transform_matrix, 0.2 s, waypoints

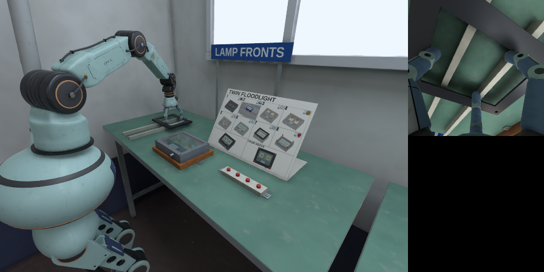R 526 346 34, 1 0 -100, 7 -100 0, 105, tips 0 -67 146, 49 29 148, -49 29 148. Base. Camera -19 -722 450, 55 73 -41, 80 -61 -1
matrix: 0.997 0.074 0.007 0.526 0.074 -0.997 -0.004 0.346 0.007 0.004 -1.000 0.034; gripper: 0.105; thumb: 0.000 -0.067 0.146; index: 0.049 0.029 0.148; middle: -0.049 0.029 0.148
base: 0.000 0.000 0.000

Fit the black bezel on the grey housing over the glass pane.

matrix: 0.997 0.075 0.002 0.526 0.075 -0.997 0.007 0.348 0.003 -0.007 -1.000 0.032; gripper: 0.142; thumb: 0.000 -0.084 0.142; index: 0.102 0.043 0.125; middle: -0.101 0.045 0.125
